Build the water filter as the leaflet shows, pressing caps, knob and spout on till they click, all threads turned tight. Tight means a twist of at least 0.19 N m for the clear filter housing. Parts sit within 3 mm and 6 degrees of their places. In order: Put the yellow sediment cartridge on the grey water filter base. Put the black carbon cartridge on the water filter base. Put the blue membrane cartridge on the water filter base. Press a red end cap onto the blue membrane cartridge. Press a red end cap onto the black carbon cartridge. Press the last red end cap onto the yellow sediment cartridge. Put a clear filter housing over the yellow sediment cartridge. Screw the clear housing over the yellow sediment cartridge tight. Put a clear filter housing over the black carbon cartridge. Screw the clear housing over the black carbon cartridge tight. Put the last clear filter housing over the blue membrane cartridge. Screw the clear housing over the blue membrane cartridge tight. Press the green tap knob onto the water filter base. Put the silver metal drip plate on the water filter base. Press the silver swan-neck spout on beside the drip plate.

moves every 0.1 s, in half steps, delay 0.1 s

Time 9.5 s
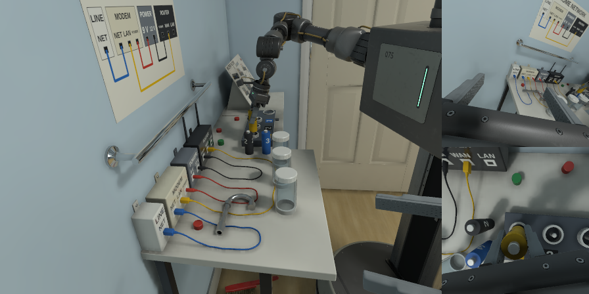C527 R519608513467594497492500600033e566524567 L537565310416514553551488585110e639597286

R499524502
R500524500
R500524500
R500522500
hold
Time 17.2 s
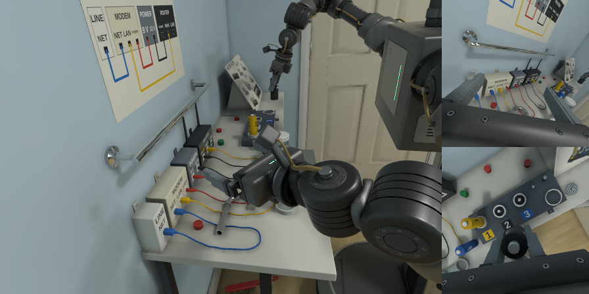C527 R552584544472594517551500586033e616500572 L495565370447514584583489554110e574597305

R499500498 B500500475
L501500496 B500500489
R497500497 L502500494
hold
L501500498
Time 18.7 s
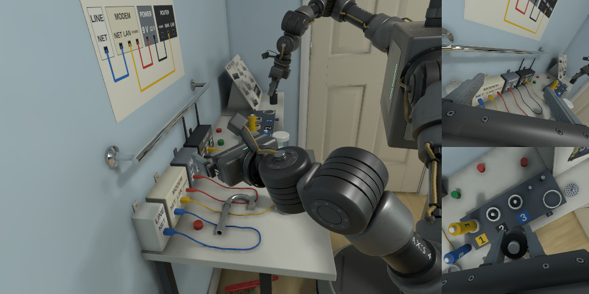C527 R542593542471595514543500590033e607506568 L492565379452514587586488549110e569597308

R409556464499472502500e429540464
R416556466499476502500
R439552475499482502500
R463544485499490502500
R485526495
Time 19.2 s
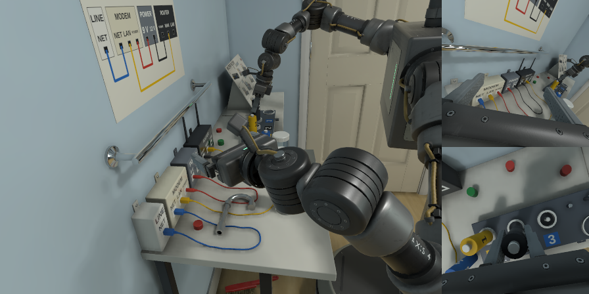C527 R525606535469595509527500596033e593516561 L491565378452514587586488549110e569597308

R496508499500498500500
hold
hold
R500500500
R502506501
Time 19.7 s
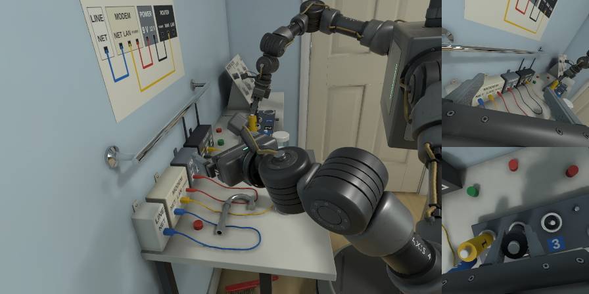C527 R524607535469595508526500597033e592517560 L492565378452514587586488549110e569597308

R502514501
R502520501
R500522500
R500524500
R500524500
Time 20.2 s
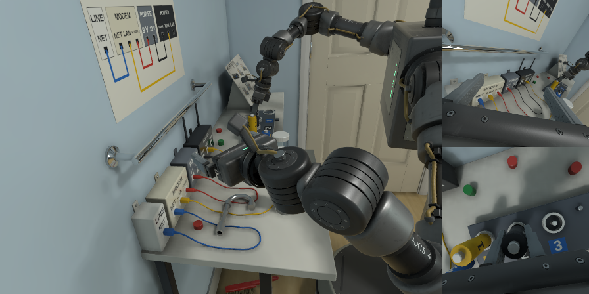C527 R524612535469595508526500597033e591520561 L492565379452514587586488549110e569597308

R500518500
hold
hold
hold
R502502501500500500517
R502500501
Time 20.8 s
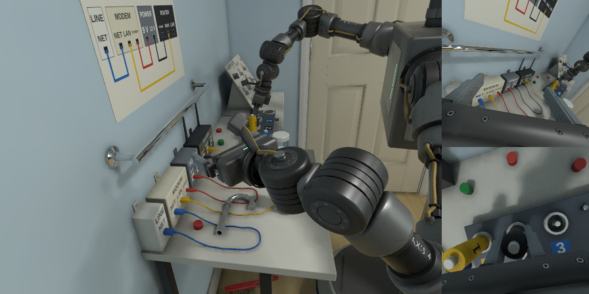C527 R524614535469595508526500597033e590521561 L492565379452514587586488549110e569597308

hold
hold
hold
hold
R500472500
R500442500
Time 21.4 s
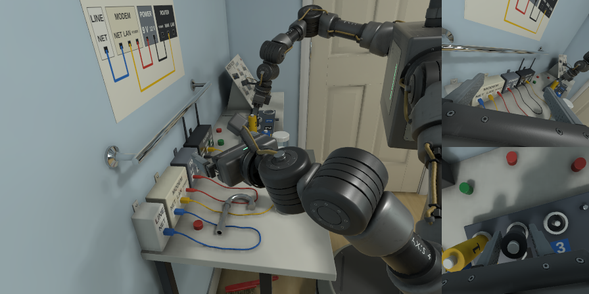C527 R524613535469595508526500597050e591521561 L492565379452514587586488549110e569597308

R498408499500496500500
R501392496500494500503e526428491
R501384484500488500500
R504392466502486501504
R506422433500482500500
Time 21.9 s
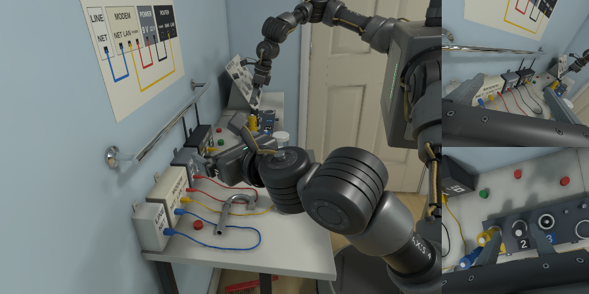C527 R524588532468594506519500598054e596505558 L492565379452514587586489549110e569597308

R510456407500482500500
R510498390500480500500
R511524386500480500503e462498453
R511544388499480502500
R512554393499482502500
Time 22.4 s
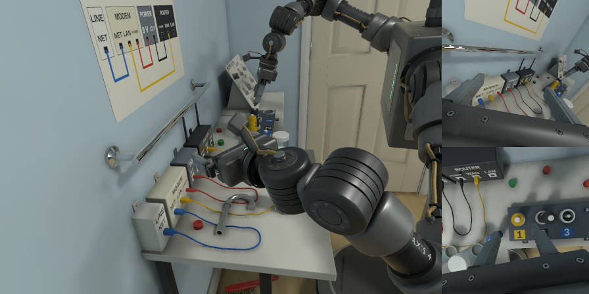C527 R527587506467594501503500600057e590501548 L492565379452514587586488549110e569597308

R511564401499484502500
R510570413500484500500
R507566444500488500500
R504558472
R502534494498498501500
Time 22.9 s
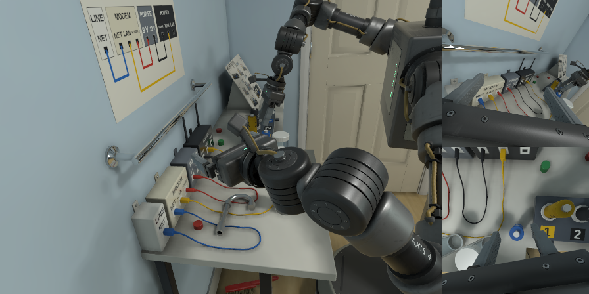C527 R529603489466594498492499600057e579511539 L491565378452514587586488549110e569597308

hold
R499500502
hold
hold
R499522502
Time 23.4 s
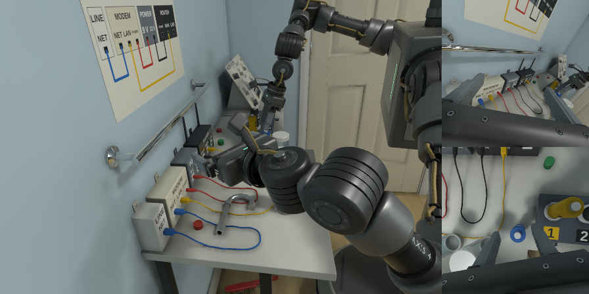C527 R529604488466594497492500600057e579512539 L492565378452514587586488549110e569597308

R501546502e487526494
R501566502
R500570500
R500566500
R500552500
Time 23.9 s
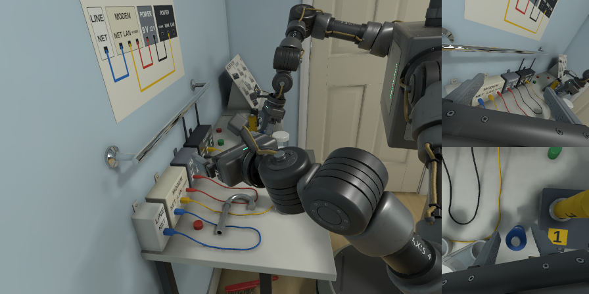C527 R529619489466594497492500600057e575522539 L492565378452514587586488549110e569597308

R500530500500500500500
hold
hold
hold
R502498501500500500469
hold
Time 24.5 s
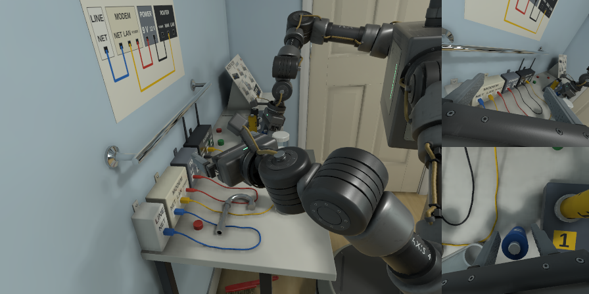C527 R529622489466594497492500600057e574525539 L492565379452514587586488549110e569597308

hold
R500500500
hold
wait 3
R500474500
R503448505
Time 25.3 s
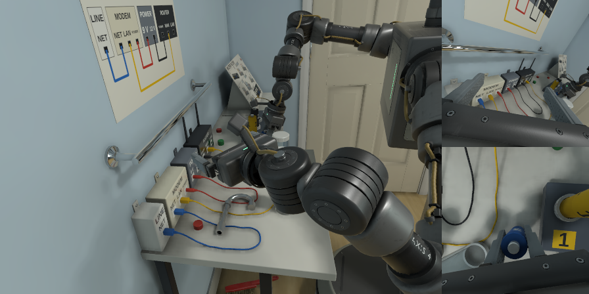C527 R529622489466594497492500600033e574524539 L492565379452514587586488549110e569597308

R513428527500504500500
R528428552500508500500
R541440579500512500500e557450561
R547458594500512500500e566460572
R548470604501514498500e571472576
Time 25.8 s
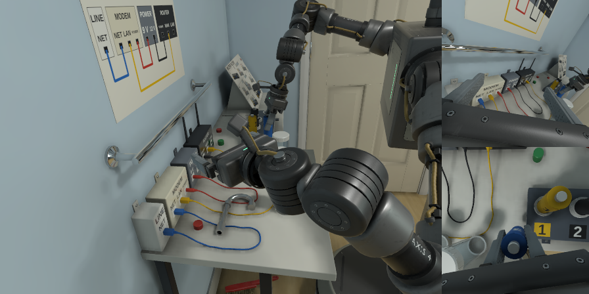C527 R535607500466594499497500600033e585512550 L492565378452514587586488549110e569597308

R540472608501516498500e575482577
R526474613500516500500e575486569
R507474613500516500500e569492561
R489474614500516500500
R473476611500516500500
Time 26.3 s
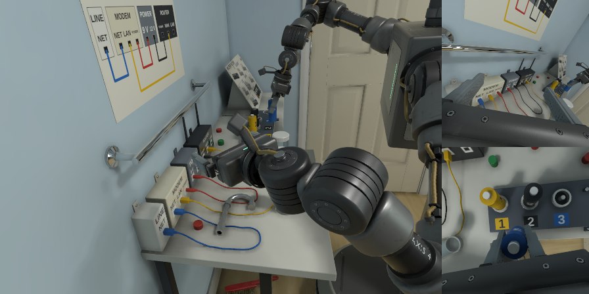C527 R541600527466594503510500599033e603509567 L492565379452514587586489549110e569597308

R457480606502516501500
R450488602502516501500
R451514592502514501500
R460542576500512500500
R475558547500508500500
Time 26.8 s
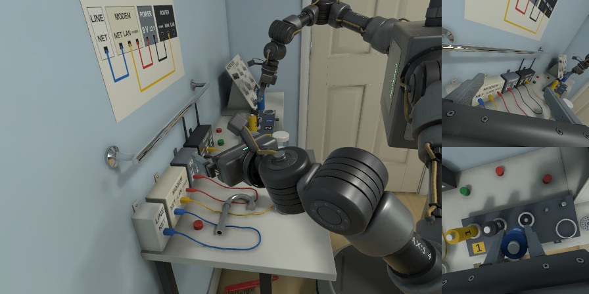C527 R531599551467594508523500597033e605514571 L492565378452514587586488549110e569597308

R490554520502506501500e484530499
R499534502e494514500
R501512496e496504499
hold
hold
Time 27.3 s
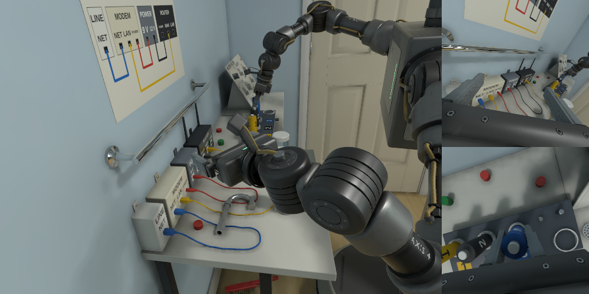C527 R528608555467594509526499597033e603518571 L492565378452514587586489549110e569597308

hold
R500510500498500499500
R501518498
R500524500
R500524500
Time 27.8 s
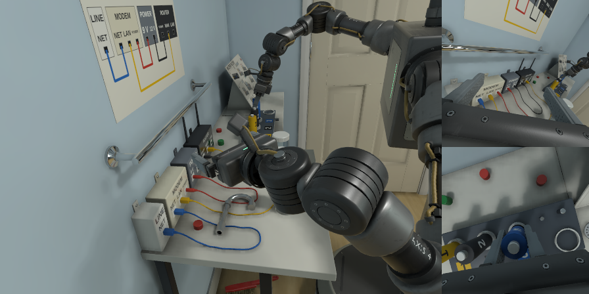C527 R528610555468594509526500597033e603520572 L492565378452514587586488549110e569597308

R500524500
R500522500
R500514500
hold
hold
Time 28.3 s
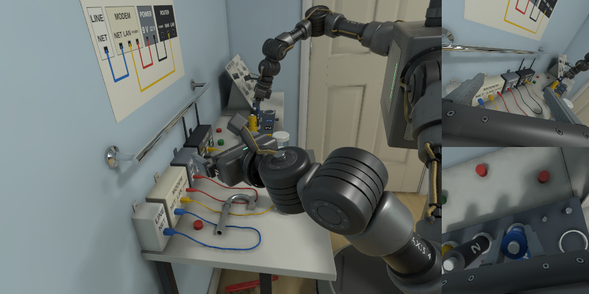C527 R528614555467594509526500597033e602523572 L492565378452514587586489549110e569597308

hold
R502502501501500498517
hold
R500500500
R500498500
hold
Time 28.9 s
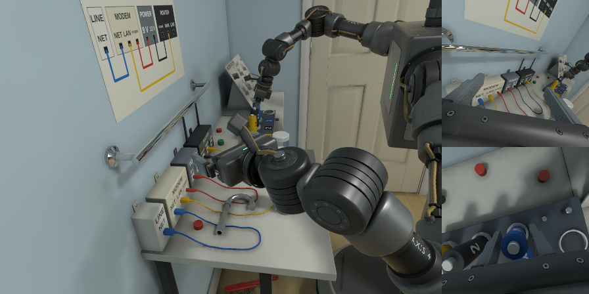C527 R528615555468594509526500597050e602523572 L492565379452514587586488549110e569597308

hold
hold
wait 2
R500474500
R500444500
R500412500499504502500
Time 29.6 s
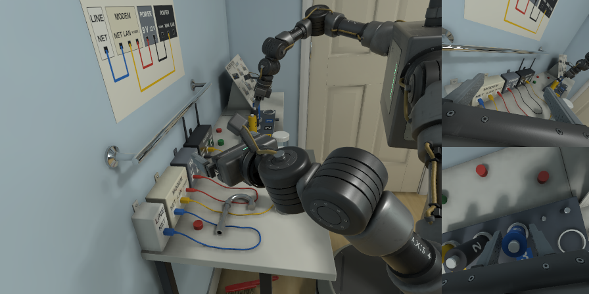C527 R528610556468594509526500597050e603520571 L491565379452514587586488549110e569597308

R499396502499506502500e519436487
R492388512499512502500
R484402526502514501500
R467458548502518501500
R453522565500518500500
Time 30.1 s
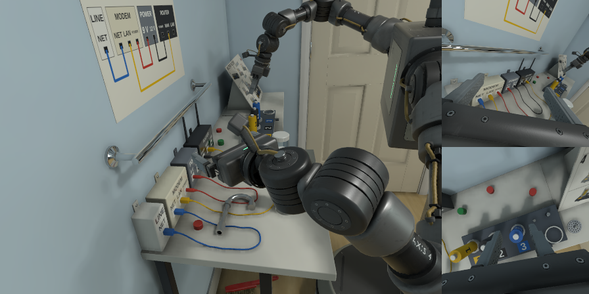C527 R525587560467594513535500594050e605508568 L492565378452514587586489549110e569597308

R451572571500520500500
R452588567501520502497
R456594562503520503500
R461592561503518503500
R461594559501518502500
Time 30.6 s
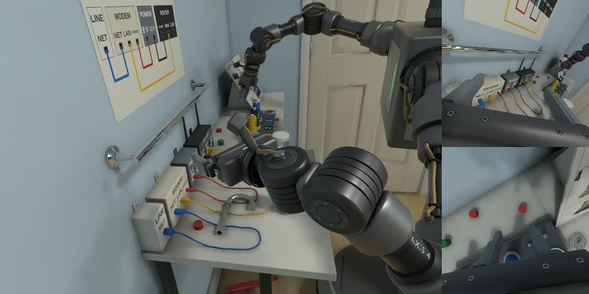C527 R514607576470594518550500586047e594524565 L492565378452514587586489549110e569597308

R463592554501516502500
R471580541501510502500
R482560526501506502500
R492534512
hold
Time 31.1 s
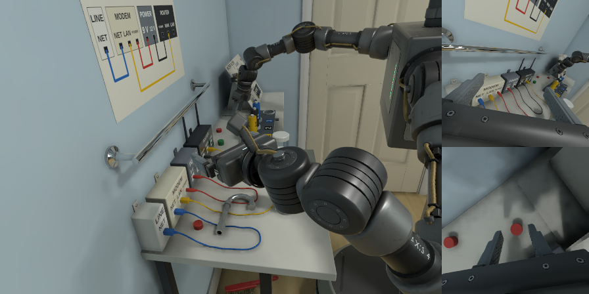C527 R508624585470593521558500582047e586538560 L492565379452514587586488549110e569597308

R499502502502500501500
hold
hold
R499518498
R499534498
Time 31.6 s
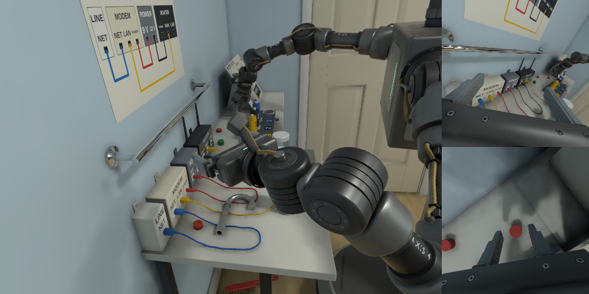C527 R507625585470593522558500582047e586539560 L492565379452514587586488549110e569597308

R499542498
R498536501
R500522500
R500508500
hold
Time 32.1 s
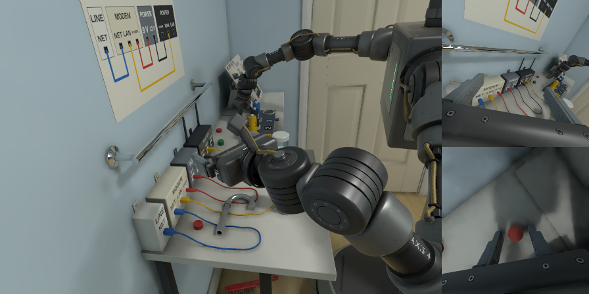C527 R507632585470593521558500582047e585544559 L492565379452514587586488549110e569597308

R500500500500500500468
hold
hold
hold
hold
hold
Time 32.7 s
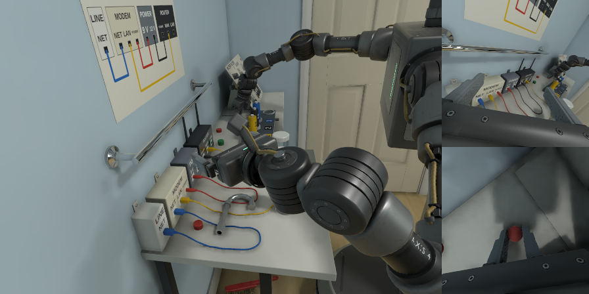C527 R507632585470593521558500582025e585544559 L492565379452514587586488549110e569597308

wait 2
R502474501
R502446499
R503414497500498500500
R508400488500494500500
R521394473500490500500
